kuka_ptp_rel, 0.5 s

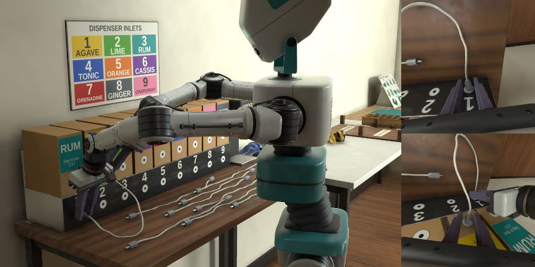R joints 96 5 -101 75 -109 54 -73, 620 101 1005, 53 30 -79, 30 81 51, 30. L joints 94 33 -113 72 -84 49 -160, 648 187 901, 34 -19 -92, 34 94 -7, 30. Torso joints 397. Base. Camera -105 1463 1451, 28 -94 -21, -96 -28 -1

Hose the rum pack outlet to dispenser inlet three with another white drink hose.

R: PTP_REL {A1 3.42, A2 3.69, A3 0.85, A4 8.14, A5 -0.18, A6 3.43, A7 4.43}
L: PTP_REL {A1 9.03, A2 7.75, A3 1.34, A4 11.76, A5 -0.17, A6 7.22, A7 4.40}
